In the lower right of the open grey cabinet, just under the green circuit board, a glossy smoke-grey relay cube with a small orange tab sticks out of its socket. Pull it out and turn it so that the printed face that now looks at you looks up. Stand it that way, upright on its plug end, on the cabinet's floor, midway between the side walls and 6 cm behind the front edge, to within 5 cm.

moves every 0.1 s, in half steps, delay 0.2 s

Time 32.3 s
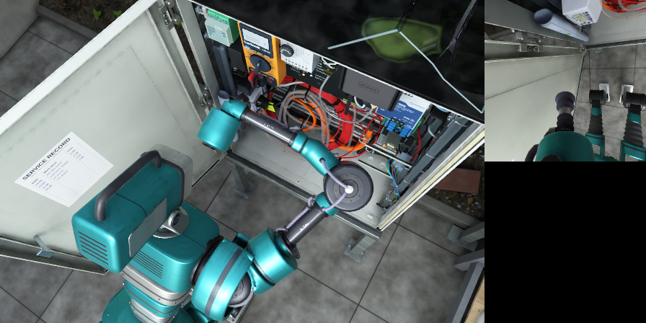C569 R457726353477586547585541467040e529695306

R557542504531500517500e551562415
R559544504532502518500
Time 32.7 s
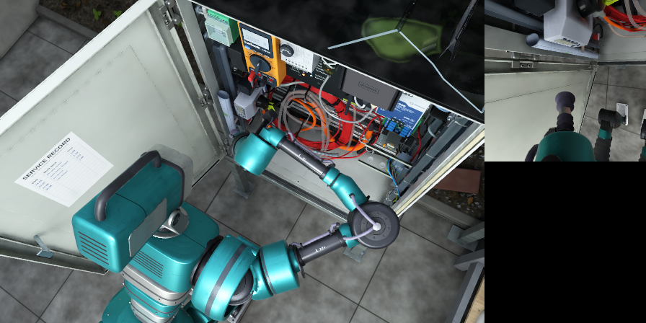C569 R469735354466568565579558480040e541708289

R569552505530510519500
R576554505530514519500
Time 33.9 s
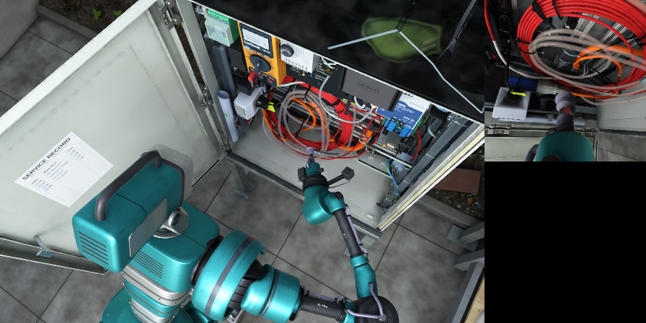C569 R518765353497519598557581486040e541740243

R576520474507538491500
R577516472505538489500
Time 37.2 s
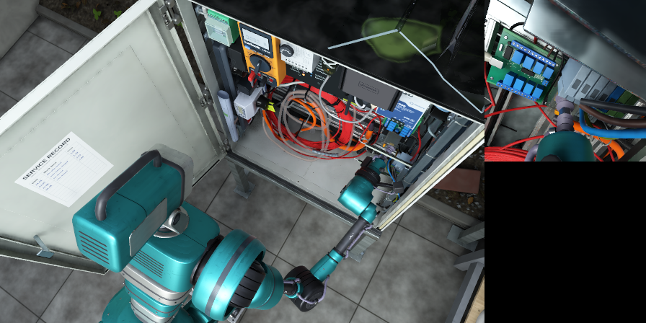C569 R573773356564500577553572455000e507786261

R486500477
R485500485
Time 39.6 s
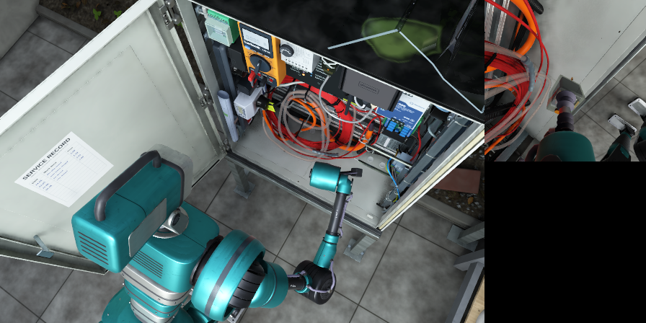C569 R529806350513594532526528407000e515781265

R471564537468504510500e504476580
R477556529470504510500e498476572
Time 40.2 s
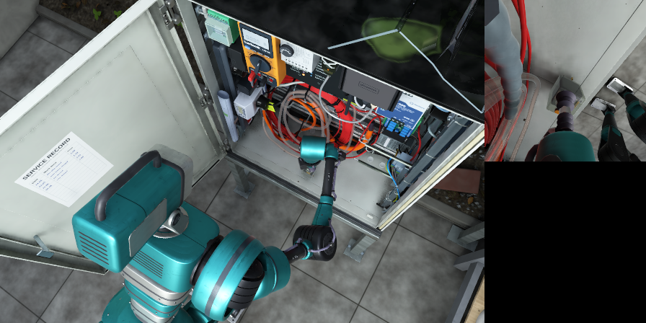C569 R520825360505600498521497402000e516774290

hold
hold
R500504500
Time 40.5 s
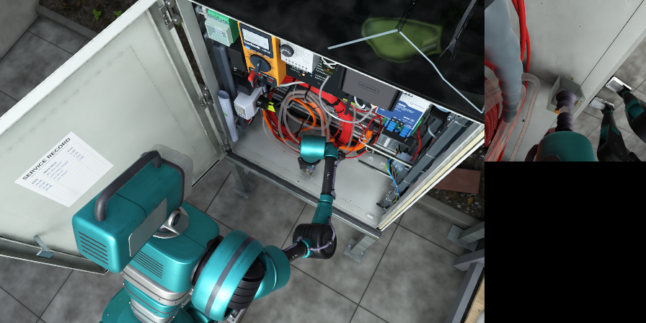C569 R520825360505600497521496402000e516774291

R500508500e504496501
R500510500e506492502
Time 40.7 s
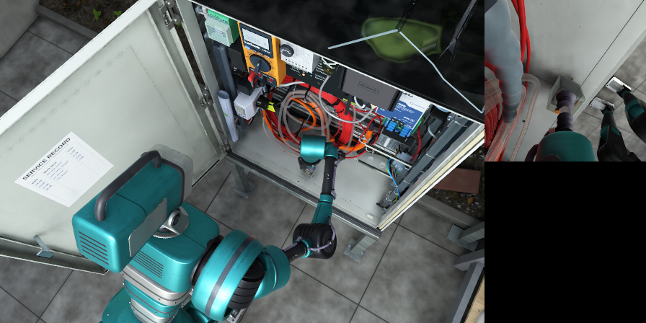C569 R520825360505600497521496402000e516774291

R500508500e506494502
R500506500
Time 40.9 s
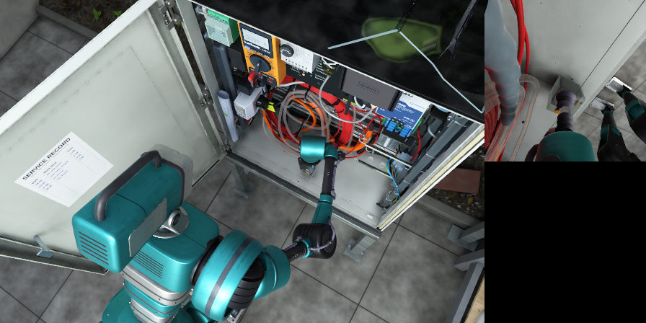C569 R520826360505600497521496402000e516773291

R500506500
R501510498
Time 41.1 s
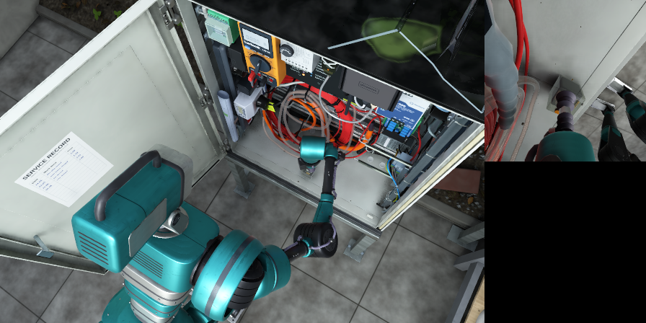C569 R520827361505600497521496402000e517773292

R500500500
hold
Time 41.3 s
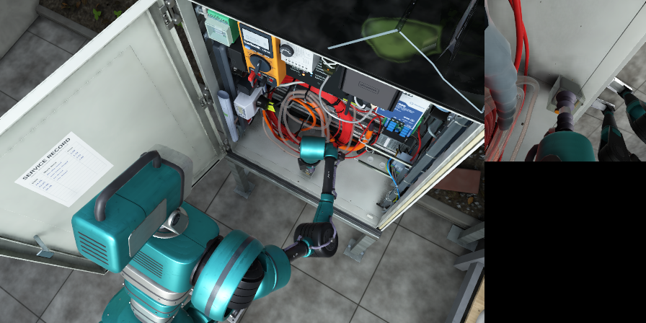C569 R520827361505600497521496402000e517772292

hold
hold
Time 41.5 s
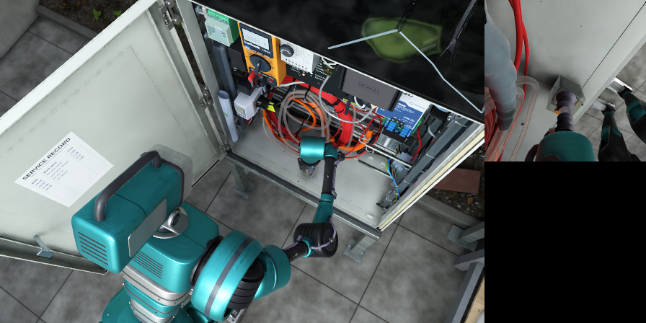C569 R520827361505600497521496402000e517772292

hold
hold
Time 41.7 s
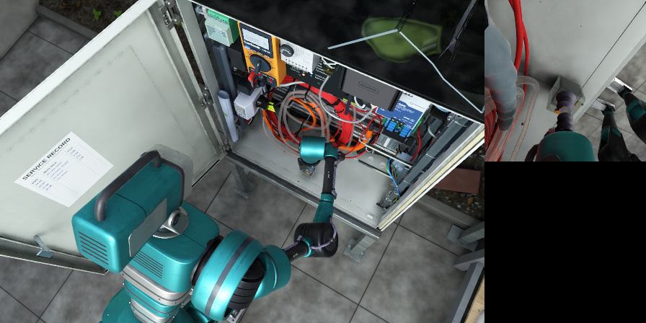C569 R520827361505600497521496402000e517772292

R501500498500500500530
hold
hold
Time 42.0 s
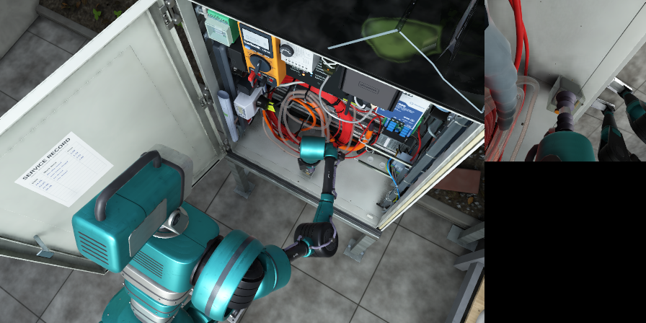C569 R520827361505600497521496402000e517772292

hold
hold
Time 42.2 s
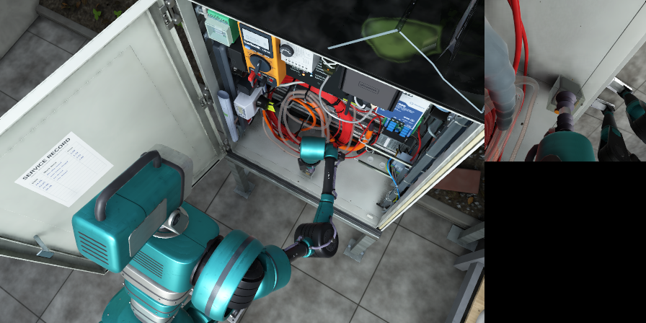C569 R520827360505600497521496402040e517772292

hold
R502498501
R502494501
R500486500502500499500
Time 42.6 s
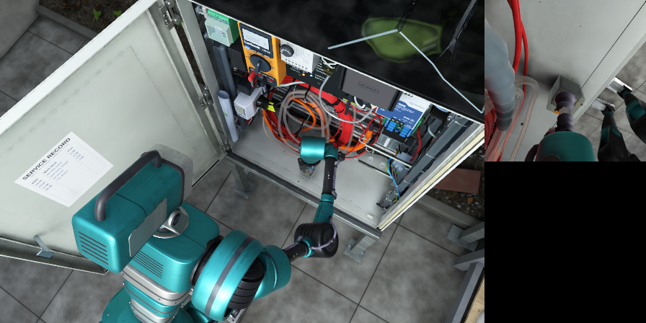C569 R520827360505600497521496402040e517772292

R497472497507500496500
R491460487512500493500
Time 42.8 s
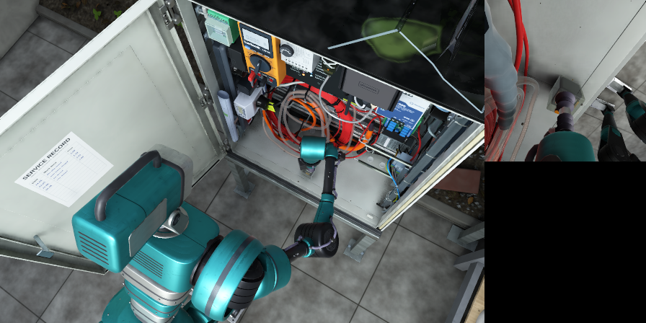C569 R520827360505600497521496402040e517772292

R483450472518500488500
R475446457523500486500
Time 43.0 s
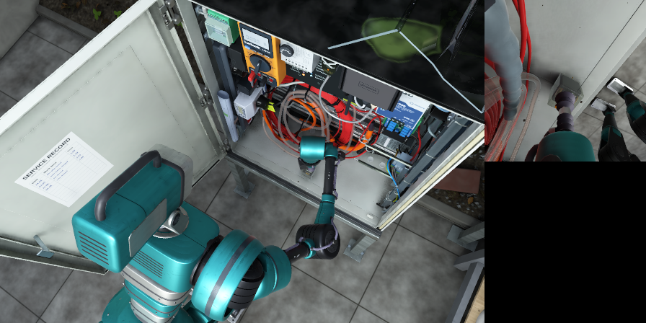C569 R520824360506600500521499402040e519772290

R465454447523500484500
R464466444523500486500e511506426
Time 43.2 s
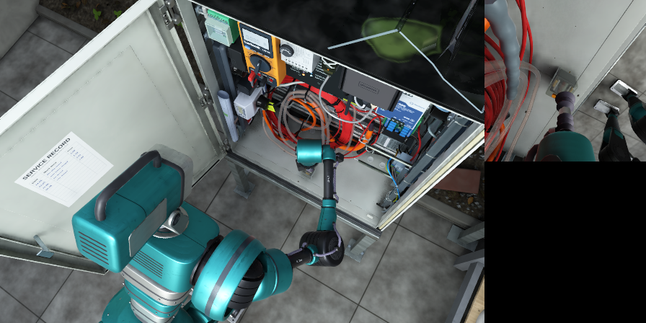C569 R518818357510599507521504402040e521772284

R469478450520500489500e504506435
R477488464515500492500
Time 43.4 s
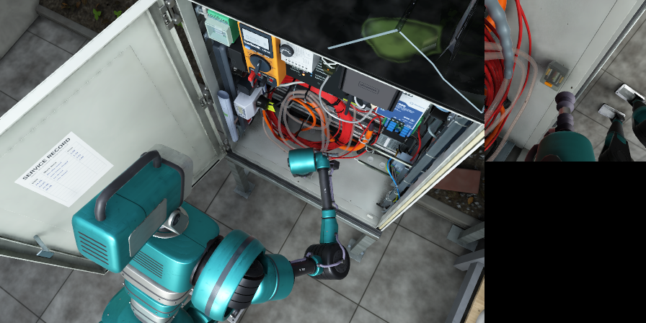C569 R515813351516597516521512403040e524773276

R488496484
hold
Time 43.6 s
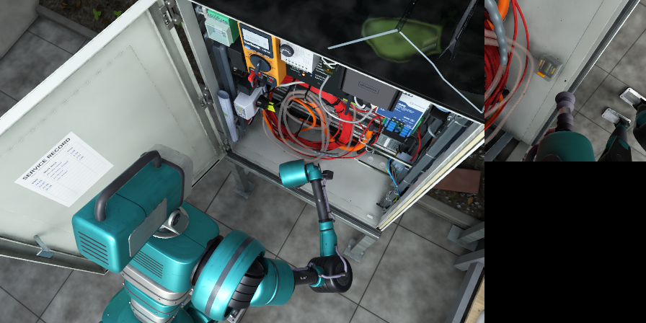C569 R511810346521595524522519404040e524773268

R500500500
hold
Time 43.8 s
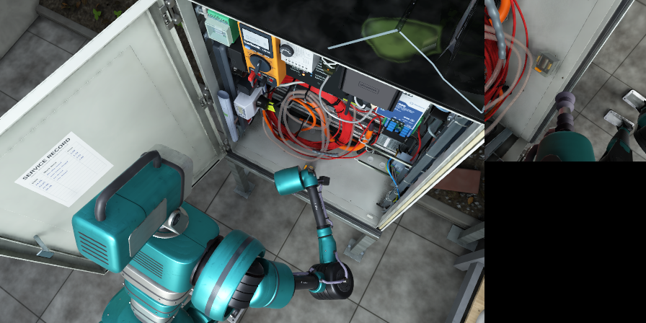C569 R510810343522594527522522405040e524773265

hold
hold
hold
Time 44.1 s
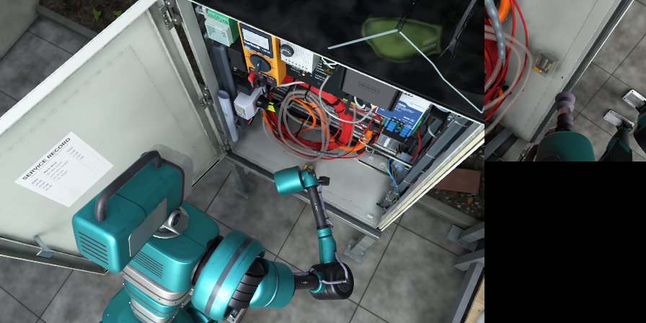C569 R510810343522594526522521405040e524773265

hold
hold
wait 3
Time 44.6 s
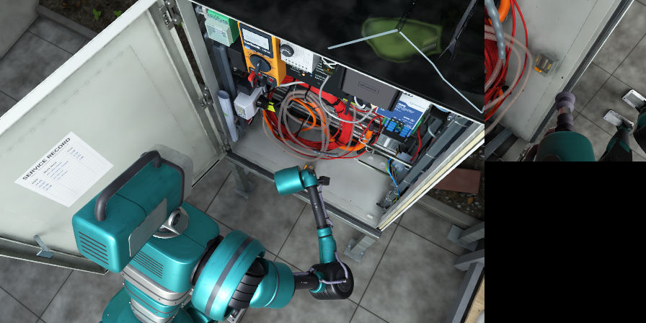C569 R510810343522594526522521405040e525773265

hold
hold
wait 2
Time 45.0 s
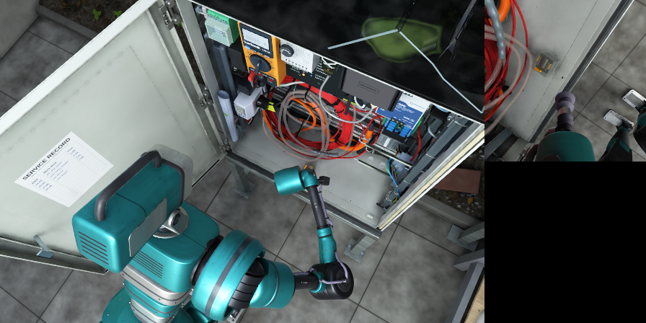C569 R510810343522594526522521405040e524773265

hold
hold
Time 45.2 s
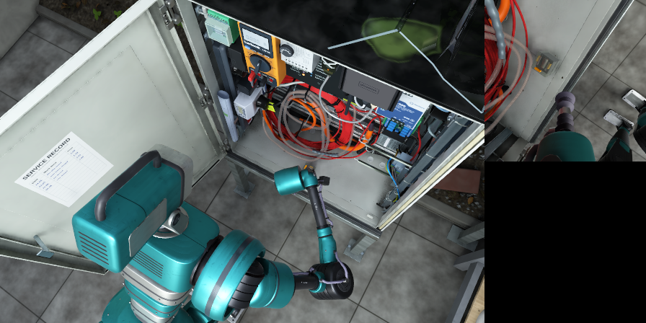C569 R510810343522594526522521405040e524773265

done
